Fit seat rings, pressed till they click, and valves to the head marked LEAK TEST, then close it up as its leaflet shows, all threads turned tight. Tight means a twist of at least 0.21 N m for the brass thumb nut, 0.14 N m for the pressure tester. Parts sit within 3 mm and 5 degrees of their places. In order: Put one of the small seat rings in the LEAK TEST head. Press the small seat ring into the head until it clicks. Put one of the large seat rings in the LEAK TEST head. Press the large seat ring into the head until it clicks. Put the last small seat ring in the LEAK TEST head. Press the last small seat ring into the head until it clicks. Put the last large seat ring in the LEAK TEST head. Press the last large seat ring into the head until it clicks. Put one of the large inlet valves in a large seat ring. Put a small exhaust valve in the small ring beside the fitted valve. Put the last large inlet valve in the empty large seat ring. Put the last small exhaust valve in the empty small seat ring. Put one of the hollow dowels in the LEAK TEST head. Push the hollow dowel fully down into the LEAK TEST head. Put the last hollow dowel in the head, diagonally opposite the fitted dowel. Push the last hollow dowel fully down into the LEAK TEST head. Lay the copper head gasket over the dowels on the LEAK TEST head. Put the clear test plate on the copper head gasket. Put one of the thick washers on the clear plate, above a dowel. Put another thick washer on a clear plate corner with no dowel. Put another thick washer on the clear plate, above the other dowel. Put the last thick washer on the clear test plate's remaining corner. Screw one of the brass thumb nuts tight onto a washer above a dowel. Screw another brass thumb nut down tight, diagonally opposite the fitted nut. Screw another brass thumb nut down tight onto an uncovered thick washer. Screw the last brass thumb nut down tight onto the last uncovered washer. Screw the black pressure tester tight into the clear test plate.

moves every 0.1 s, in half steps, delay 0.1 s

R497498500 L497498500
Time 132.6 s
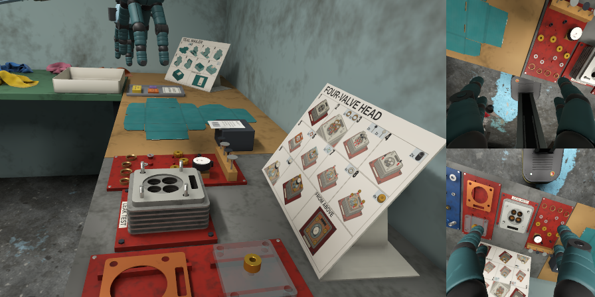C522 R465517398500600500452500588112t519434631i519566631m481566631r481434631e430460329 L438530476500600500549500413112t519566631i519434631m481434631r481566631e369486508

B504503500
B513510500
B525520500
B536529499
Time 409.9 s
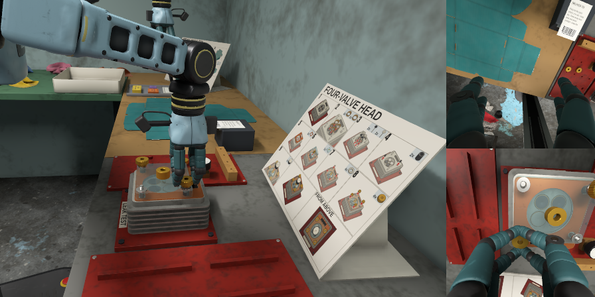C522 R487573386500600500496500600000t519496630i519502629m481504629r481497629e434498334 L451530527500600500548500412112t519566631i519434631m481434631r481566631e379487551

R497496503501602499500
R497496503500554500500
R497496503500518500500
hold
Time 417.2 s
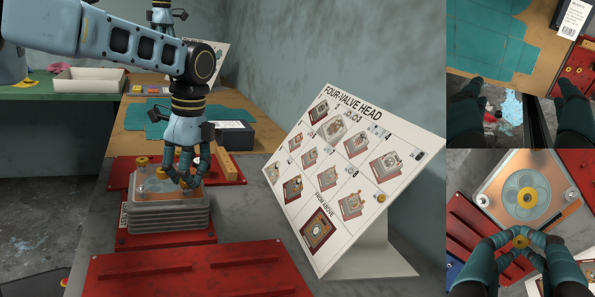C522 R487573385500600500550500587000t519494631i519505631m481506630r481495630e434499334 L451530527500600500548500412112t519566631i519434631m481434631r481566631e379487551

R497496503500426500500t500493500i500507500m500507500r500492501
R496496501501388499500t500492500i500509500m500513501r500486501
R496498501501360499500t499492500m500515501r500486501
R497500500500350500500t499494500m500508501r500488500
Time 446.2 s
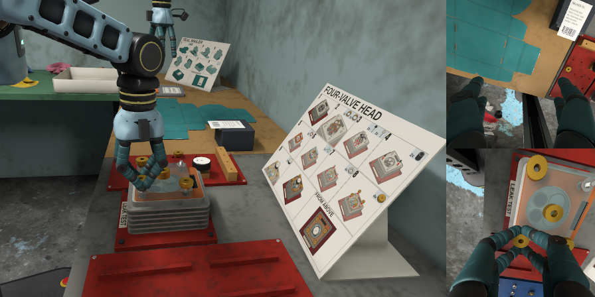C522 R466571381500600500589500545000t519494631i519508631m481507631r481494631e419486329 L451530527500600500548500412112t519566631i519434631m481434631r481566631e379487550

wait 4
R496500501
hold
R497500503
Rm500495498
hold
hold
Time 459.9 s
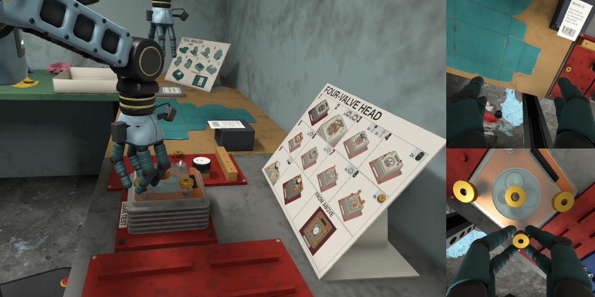C522 R466572381500600500594500466013t519486631i519515632m481514631r481485631e419486329 L451530527500600500548500412112t519566631i519434631m481434631r481566631e379487550

R497500500500348500500
R497498500500348500500
R496498501500356500500
R499498501500398500500
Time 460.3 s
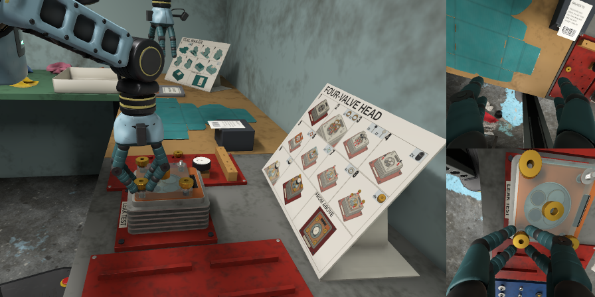C522 R466572381500600500586500551013t519486631i519515632m481514631r481485631e419486329 L451530527500600500548500412112t519566631i519434631m481434631r481566631e379487550

hold
hold
hold
hold
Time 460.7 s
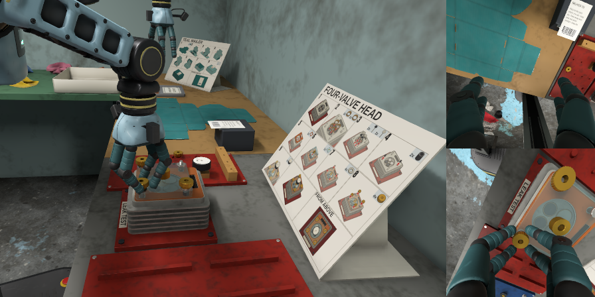C522 R467572381500600500572500570013t519486631i519515632m481514631r481485631e420486329 L451530527500600500548500412112t519566631i519434631m481434631r481566631e379487550

R496498501500514500500t500505500i500494500m500495500r500506500
R496498501500532500500
R497498500500574500500t500505500i500494500m500495500e497504497
R497498500500610500500t500505500i500494500m500494500r500506500
R497498500500638500500t500505500i500494500m500494500r500506500
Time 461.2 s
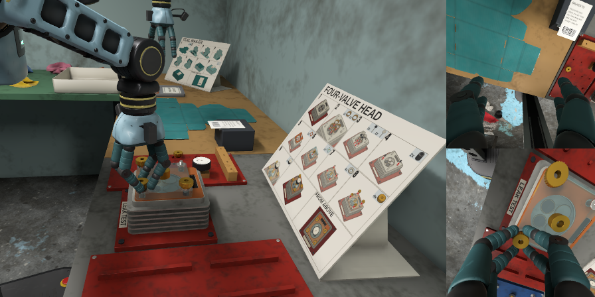C522 R466572381500600500587500549002t519491631i519509632m481510631r481491631e419486329 L451530527500600500548500412112t519566631i519434631m481434631r481566631e379487550

R496498501500648500500t500503500i500497500m500496500r500503500
R496500501499652499500t500503498i500493497m500494497r500506497
R497500500499652499500t500507496i500487493m500487493r500511493e501506499
R497500500500652500500t500509494i500483490m500483490r500515491
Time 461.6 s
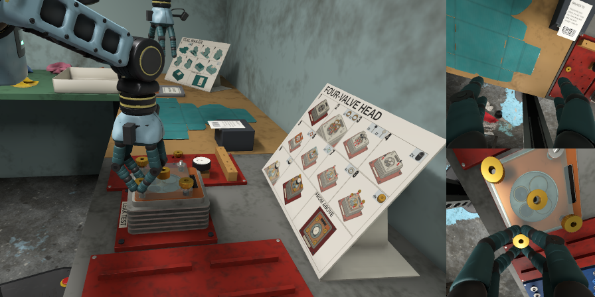C522 R466572381500600500594500466000t519493631i519507632m481508632r481494631e419486329 L451530527500600500548500412112t519566631i519434631m481434631r481566631e379487550

R497498500500652500500m500485491
R496498501500652500500t500510496i500484492m500484492r500515493
R496498501500652500500
R496498501500652500500
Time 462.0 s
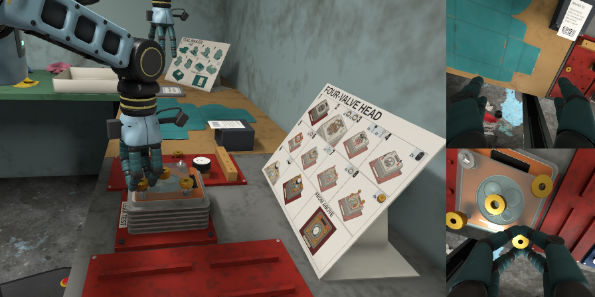C522 R467573381500600500532500405000t519494630i519505631m481507631r481495630e419486329 L451530527500600500548500412112t519566631i519434631m481434631r481566631e379487550

R497498500500652500500e500506497
R497498500500652500500t499510495
R497498500500652500500
R496498501499652499500
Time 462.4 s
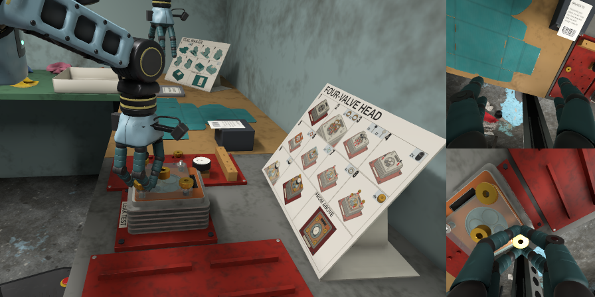C522 R467573381500600501446500416000t519494631i519505631m481507631r481496630e419486329 L451530527500600500548500412112t519566631i519434631m481434631r481566631e379487551

R496498501500652500500
R496498501500652500500
R496498501500652500500e501506499
R496498501500652500500
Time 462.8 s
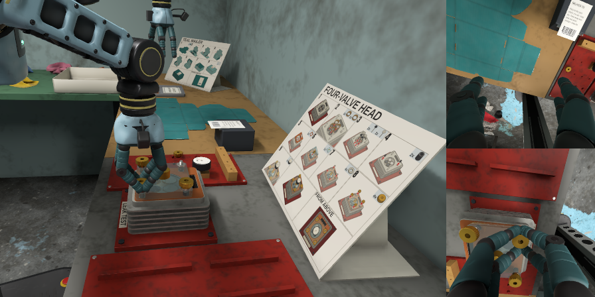C522 R467573381500600500401500489000t519494630i519505631m481507631r481496630e419486329 L451530527500600500548500412112t519566631i519434631m481434631r481566631e379487551

R496498501500652500500
R497498500500652500500
R497498500500652500500
R496498501500652500500
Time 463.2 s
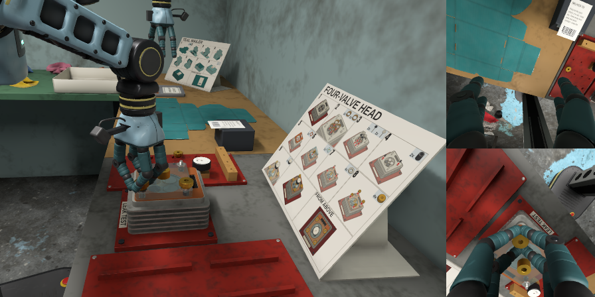C522 R467573381500600500429500571000t519494630i519505631m481507631r481496630e419486329 L451530527500600500548500412112t519566631i519434631m481434631r481566631e379487551

R496498501500652500500e501506499
R496498501501652501500
R497498500501644501500
R496498501500602500500
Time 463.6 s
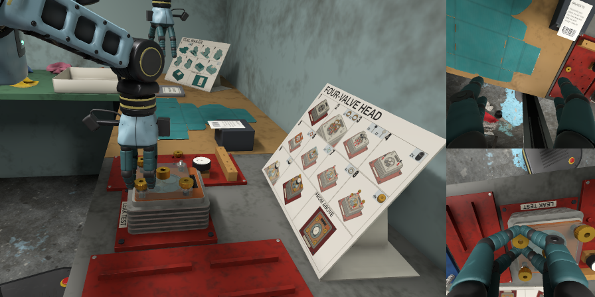C522 R467573381500600500511500599000t519494630i519505631m481507631r481496630e419487329 L451530527500600500548500412112t519566631i519434631m481434631r481566631e379487550

R496498501500554500500
hold
hold
hold
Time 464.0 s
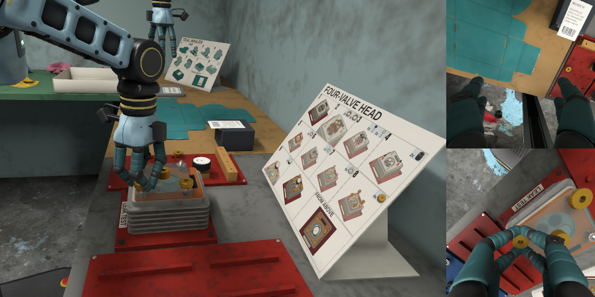C522 R466573381500600500544500590000t519494630i519505631m481507631r481496630e419486329 L451530527500600500548500412112t519566631i519434631m481434631r481566631e379487551

R496498501499486499500t500507497i500489494m500488494r500509495
R496498501499466499500t500502500i500497499m500496499r500502499
R496498501500424500500t500493500i500507500m500506500r500492500
R496498501500386500500t500492500i500509500m500508500r500491500
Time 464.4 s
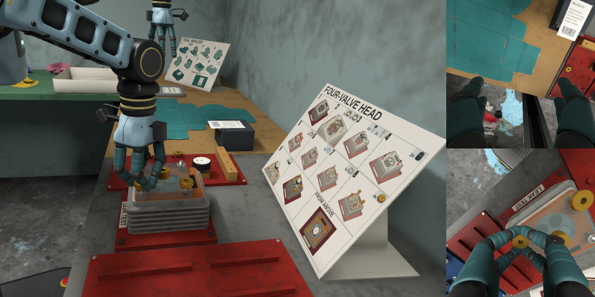C522 R466573381500600500534500594000t519494631i519506631m481507631r481494631e419486329 L451530527500600500548500412112t519566631i519434631m481434631r481566631e379487551

R497498500500360500500r500491500e497504497
R497498500500350500500m500506500r500493500
R497498500500348500500i500502500r500497500
R499498501500348500500m500501500
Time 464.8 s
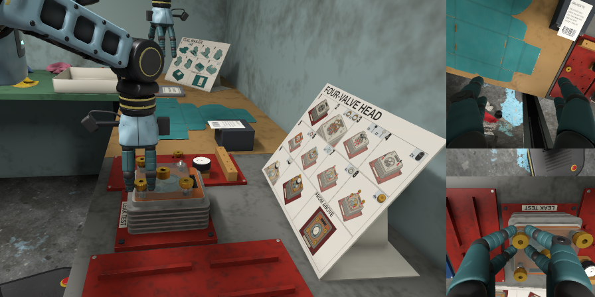C522 R466573381500600500457500590012t519486631i519514631m481515631r481485631e419487329 L450530527500600500548500412112t519566631i519434631m481434631r481566631e379488550

R499498501500348500500r500501500
R499498501500348500500m500499500
R497498500499348499500
R497498500500348497500e499502499
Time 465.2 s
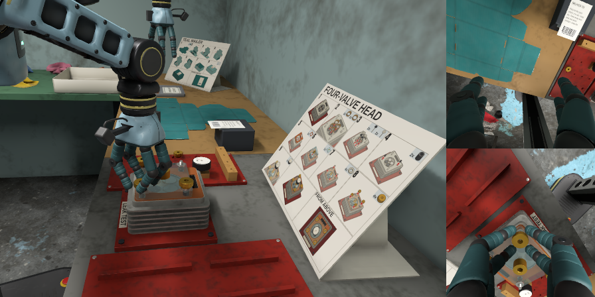C522 R466573381499600500403499523012t519486631i519514631m481515631r481485631e420486329 L451530527500600500548500412112t519566631i519434631m481434631r481566631e379488550

R497498500501348499500
R497498500500348500500
R497500500500348500500
R497500500499350499500
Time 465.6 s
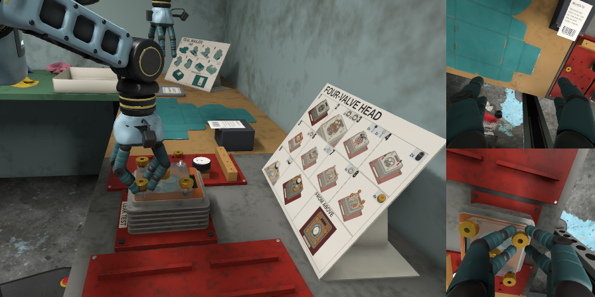C522 R466573381500600500422500438012t519486631i519514631m481514631r481485631e419486329 L451530527500600500548500412112t519566631i519434631m481434631r481566631e379487550

R499498501500350500500e501504499
R497498500500348500500
R497498500500348500500
R497498500500348500500
